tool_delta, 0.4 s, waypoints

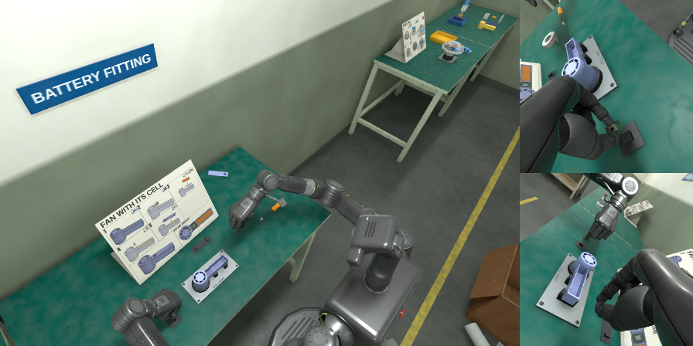R -7 1020 615, -24 94 -25, -64 -34 -68, 0, tips 14 39 124, 17 51 125, 6 44 68, -10 41 61, -21 40 55. L -214 1121 337, 0 100 0, -68 0 -73, 0, tips 15 -36 124, 16 -58 125, 6 -44 71, -10 -40 63, -21 -39 57. Base. Camera 1177, 6 74 67, 100 -8 0

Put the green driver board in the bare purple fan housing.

R500500500500500500501t500504499i501497499m500500500r500500501l500500501 L490435452500500500500t500497499i500502499m500500500r500500500l500500500 B500500500
